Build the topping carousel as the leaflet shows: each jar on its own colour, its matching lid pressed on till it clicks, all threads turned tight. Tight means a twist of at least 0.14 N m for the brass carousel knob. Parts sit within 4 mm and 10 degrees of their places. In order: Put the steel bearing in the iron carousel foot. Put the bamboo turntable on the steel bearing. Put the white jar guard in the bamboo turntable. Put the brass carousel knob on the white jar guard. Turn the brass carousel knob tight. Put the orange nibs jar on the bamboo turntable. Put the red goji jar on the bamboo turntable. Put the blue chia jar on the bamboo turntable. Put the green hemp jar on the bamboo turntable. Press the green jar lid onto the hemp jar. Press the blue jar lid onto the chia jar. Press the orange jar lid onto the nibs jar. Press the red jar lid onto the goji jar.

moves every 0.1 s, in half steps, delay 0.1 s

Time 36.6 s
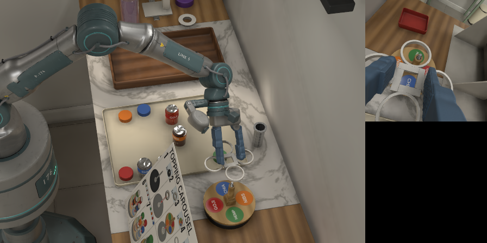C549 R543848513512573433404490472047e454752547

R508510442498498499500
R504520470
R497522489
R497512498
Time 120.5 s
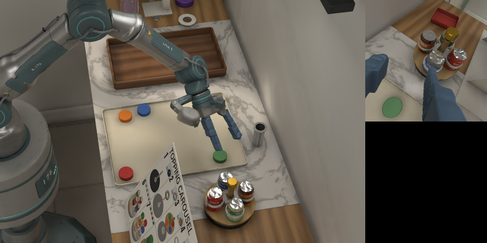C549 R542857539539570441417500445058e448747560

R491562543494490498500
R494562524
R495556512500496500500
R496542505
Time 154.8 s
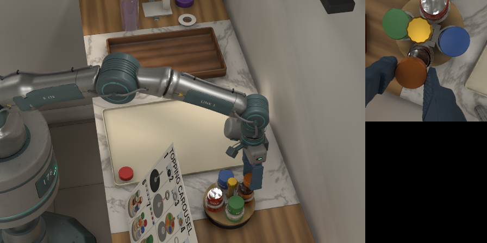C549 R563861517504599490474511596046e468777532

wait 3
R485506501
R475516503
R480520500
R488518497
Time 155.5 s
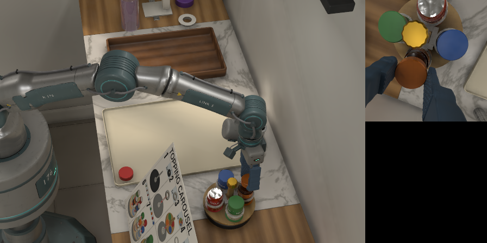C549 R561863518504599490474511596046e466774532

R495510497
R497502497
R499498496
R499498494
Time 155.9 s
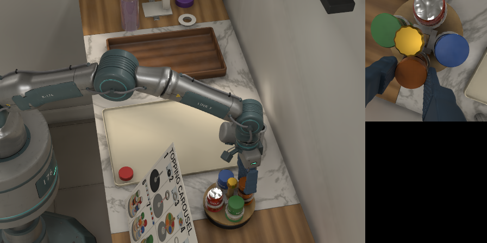C549 R560866517504599490474511596046e466774532

R497498495504500501500
R496500499510500502500
R496500501514500503500
R496504501516500504500
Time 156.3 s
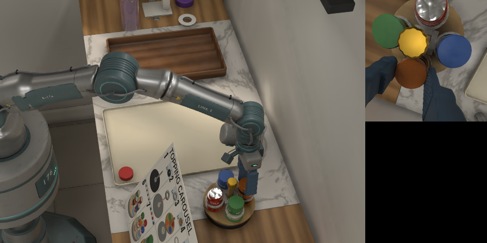C549 R560867516503600493474507596046e467776531

R496512501
R498520501504500501500
R498524501
R496532501
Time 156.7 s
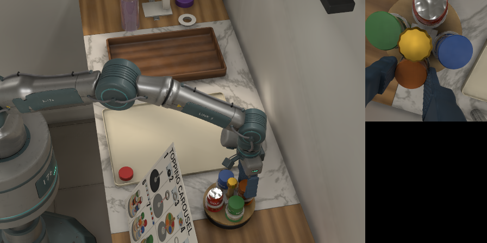C549 R560868516501600500474500596046e468779528

R495534503
hold
hold
R495528503
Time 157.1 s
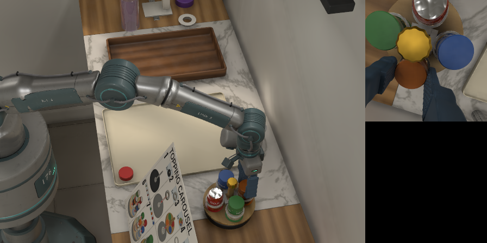C549 R560869516502600499474502596046e468780529

R495512503
R495496503
R495482503
R493472502
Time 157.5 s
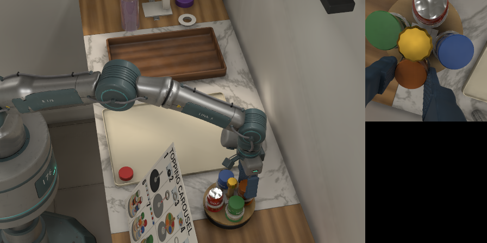C549 R560869516501600499474501596046e468780528

R494474500
hold
hold
R498496499
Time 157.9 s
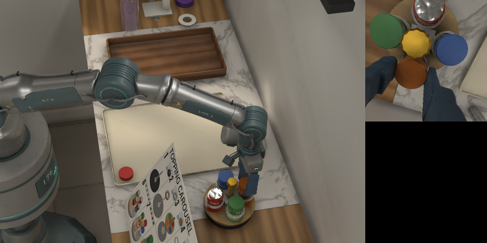C549 R560865517501600501473500596046e467778528

hold
hold
R496504501
R496512501
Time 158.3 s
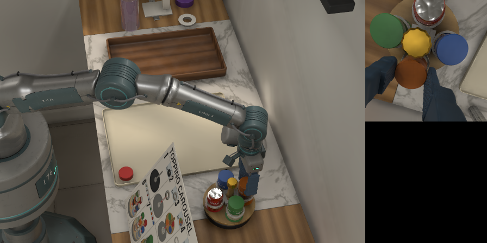C549 R560865517501600501473500596046e467778528

R496514501
R496510501500500500510
R496504499500500500508
hold
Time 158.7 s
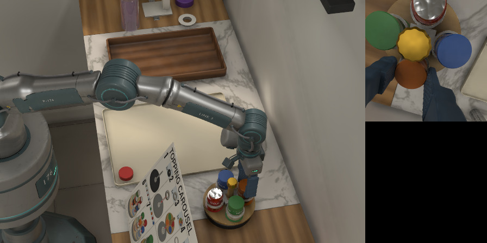C549 R560868517501600501473500596046e468779528

hold
R498498501
hold
hold
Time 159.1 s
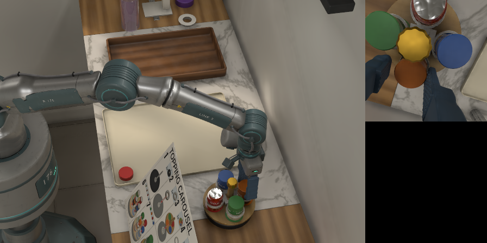C549 R560868517501600501473500596054e468779528

hold
R496478501
R495454503
R495424503
R497406503
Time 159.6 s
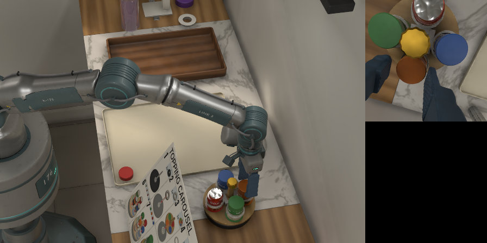C549 R560864517501600501473500596054e467777528

R498394501
R496392501
R485392500499496502500
R470396502499490502504
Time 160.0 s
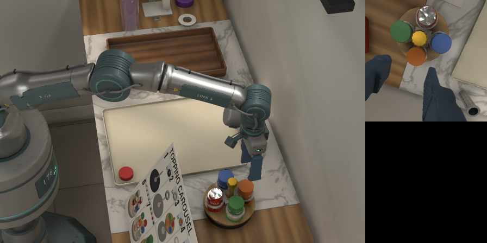C549 R559839517501600500473500596054e464769529

R447408510500478500500
R424422514500468500500
R408442517500462500500
R400460517500458500500
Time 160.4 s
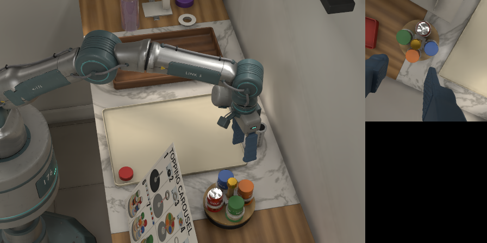C549 R549823519501600500459500591058e454753531

R395474518501456503500
R393482518501454503500
R393492520500454503500
R392498519500454503500
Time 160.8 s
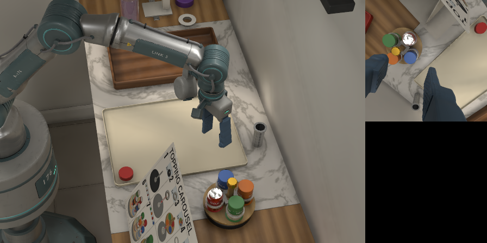C549 R524816524501600501428500569058e429729534

R393502518500454503500
R394506518501454502500
R396512518501456502500
R400518518499458503500
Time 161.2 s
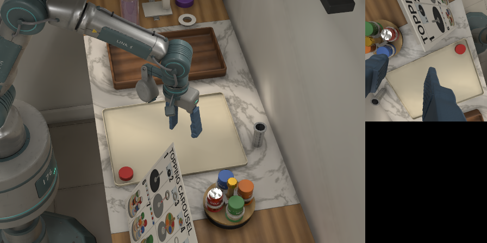C549 R501818528501600501408500540058e410719537

R406528518499460503500
R413536516501462502500
R421544515500466502500
R429552514500470500500
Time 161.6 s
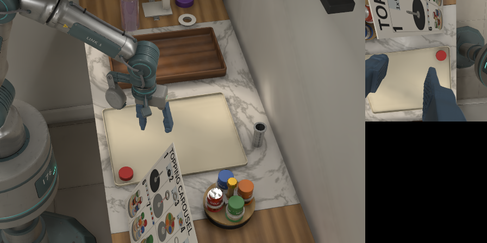C549 R481825531500600500401500511058e398715539

R437558511500474500500
R444562509500478502500
R456566507500482502500
R464570506500486500500
